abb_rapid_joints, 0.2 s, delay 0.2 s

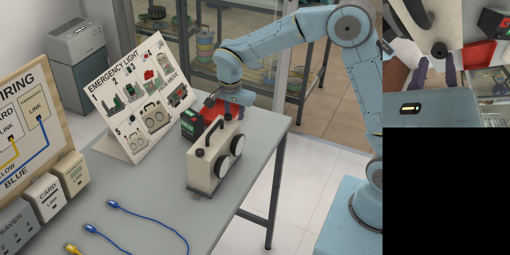R joints 15 24 20 101 -27 67 81, 546 1 167, 0 1 -100, 100 0 0, 36. Torso joints 457. Camera 115 893 928, 42 -65 -64, -86 -51 -4
MoveAbsJ [15.0,24.2,20.2,100.5,-27.4,66.6,80.6], vmax, fine, tool0;
g_MoveTo 36.0;
Set_torso [457.4];

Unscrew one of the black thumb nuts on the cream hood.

MoveAbsJ [12.9,25.2,20.3,99.0,-27.8,67.3,82.4], vmax, fine, tool0;
